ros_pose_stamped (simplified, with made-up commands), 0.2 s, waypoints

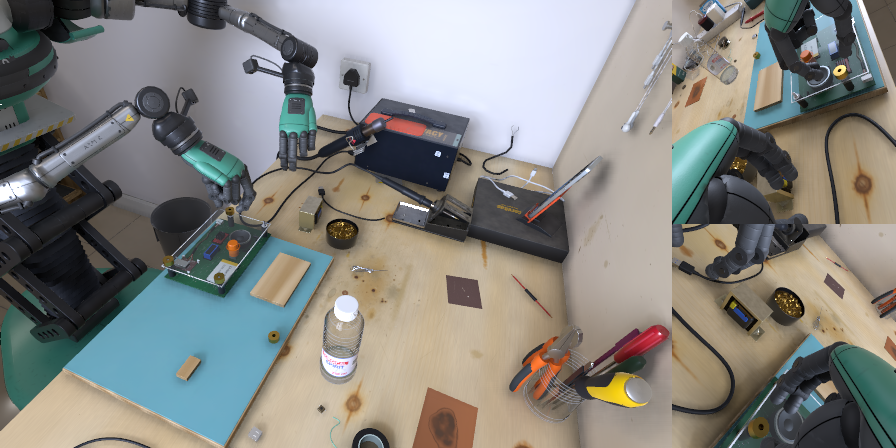R 517 91 84, 1 -1 -100, 95 31 0, 28, tips 15 26 124, 24 69 125, 6 68 125, -10 40 66, -21 38 59. L 555 261 105, 0 0 -100, -43 90 0, 28, tips 15 -25 125, 24 -68 125, 6 -69 126, -10 -40 66, -21 -39 60. Base. Camera 926 -399 558, -27 72 -64, 91 41 7
right_pose: {position: {x: 0.5172, y: 0.0913, z: 0.0841}, orientation: {x: 0.589, y: 0.808, z: -0.002, w: 0.004}}
right_gripper: {position: 0.0276}
right_thumb: {thumb_x: 0.0150, thumb_y: 0.0256, thumb_z: 0.1241}
right_index: {index_x: 0.0237, index_y: 0.0685, index_z: 0.1254}
right_middle: {middle_x: 0.0064, middle_y: 0.0680, middle_z: 0.1249}
right_ring: {ring_x: -0.0098, ring_y: 0.0401, ring_z: 0.0661}
right_little: {little_x: -0.0215, little_y: 0.0385, little_z: 0.0590}
left_pose: {position: {x: 0.5554, y: 0.2613, z: 0.1048}, orientation: {x: -0.222, y: 0.975, z: 0.002, w: 0.002}}
left_gripper: {position: 0.0284}
left_thumb: {thumb_x: 0.0149, thumb_y: -0.0250, thumb_z: 0.1246}
left_index: {index_x: 0.0235, index_y: -0.0680, index_z: 0.1251}
left_middle: {middle_x: 0.0060, middle_y: -0.0687, middle_z: 0.1255}
left_ring: {ring_x: -0.0097, ring_y: -0.0400, ring_z: 0.0664}
left_little: {little_x: -0.0208, little_y: -0.0389, little_z: 0.0595}
base: {forward: 0.0000, left: 0.0000, turn_left: 0.000}

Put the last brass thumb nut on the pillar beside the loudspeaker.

right_pose: {position: {x: 0.5553, y: 0.0564, z: 0.0874}, orientation: {x: 0.608, y: 0.794, z: -0.003, w: 0.004}}
right_gripper: {position: 0.0278}
right_thumb: {thumb_x: 0.0152, thumb_y: 0.0260, thumb_z: 0.1241}
right_index: {index_x: 0.0236, index_y: 0.0686, index_z: 0.1253}
right_middle: {middle_x: 0.0064, middle_y: 0.0681, middle_z: 0.1248}
right_ring: {ring_x: -0.0099, ring_y: 0.0401, ring_z: 0.0659}
right_little: {little_x: -0.0210, little_y: 0.0388, little_z: 0.0584}
left_pose: {position: {x: 0.5555, y: 0.2612, z: 0.1047}, orientation: {x: -0.223, y: 0.975, z: 0.001, w: 0.001}}
left_gripper: {position: 0.0285}
left_thumb: {thumb_x: 0.0151, thumb_y: -0.0255, thumb_z: 0.1249}
left_index: {index_x: 0.0233, index_y: -0.0681, index_z: 0.1259}
left_ring: {ring_x: -0.0098, ring_y: -0.0400, ring_z: 0.0666}
left_little: {little_x: -0.0205, little_y: -0.0389, little_z: 0.0595}
